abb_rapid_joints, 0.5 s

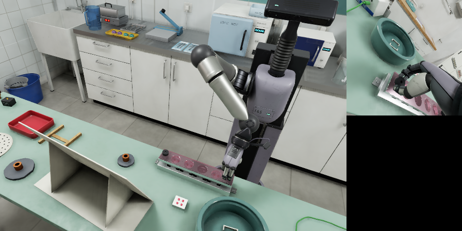R joints 134 28 45 123 72 60 -71, 468 -53 81, 0 0 -100, 98 -22 0, 20, tips 14 23 104, 20 55 105, 5 55 105, -8 34 50. Torso joints 726. Base. Camera 1072 -44 765, -74 -30 -61, -42 91 5
MoveAbsJ [134.1,27.6,45.1,123.3,72.3,59.7,-71.2], vmax, fine, tool0;
g_MoveTo 19.6;
Set_thumb [14.3,22.8,104.3];
Set_index [20.0,54.9,105.1];
Set_middle [5.5,55.2,104.9];
Set_ring [-8.4,33.6,49.6];
Set_torso [726.4];
Set_base [0.0,0.0,0.0];

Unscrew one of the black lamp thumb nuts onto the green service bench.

MoveAbsJ [136.9,39.6,38.5,122.7,77.5,31.3,-123.2], vmax, fine, tool0;
g_MoveTo 4.5;
Set_thumb [13.9,38.9,99.0];
Set_index [18.9,47.4,103.0];
Set_middle [4.5,48.2,101.7];
Set_ring [-8.4,34.1,48.1];
Set_base [0.1,0.0,0.0];
